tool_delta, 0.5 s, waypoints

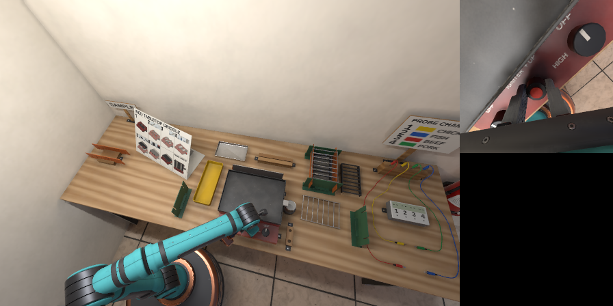R 9 1028 198, 0 100 0, 64 0 -77, 29. Base. Camera 1957, -6 86 52, 100 7 0

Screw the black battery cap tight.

R500500499501500406515 B500500500
